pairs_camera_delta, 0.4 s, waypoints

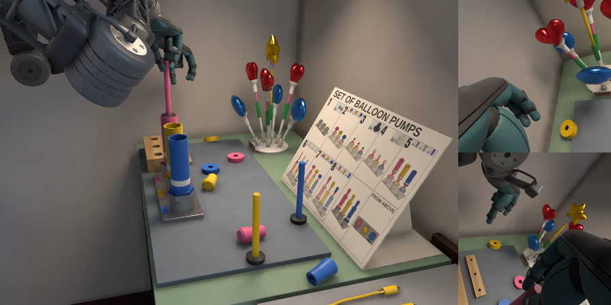R -161 -222 1015, 3 90 43, 58 -36 73, 5, tips 15 35 124, 24 53 125, 7 56 125, -10 43 55. L -150 -237 1276, 1 93 38, -63 30 -72, 56, tips 15 -11 125, 23 -82 126, 6 -83 125, -10 -40 66. Base. Camera 1285, -1 -92 -38

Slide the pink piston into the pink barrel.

R: position x=+1 y=+36 z=+16 grip=-5 thumb thumb_x=+1 thumb_y=+13 thumb_z=-5 index index_x=-1 index_y=-6 index_z=-3 middle middle_x=-1 middle_y=-8 middle_z=-4 ring ring_x=+0 ring_y=+0 ring_z=+0 | L: grip=+1 thumb thumb_x=+0 thumb_y=+0 thumb_z=+0 index index_x=+0 index_y=+0 index_z=+0 middle middle_x=+0 middle_y=+0 middle_z=+0 ring ring_x=+0 ring_y=+0 ring_z=+0 | base forward=+0 left=+0 turn_left=+0.0
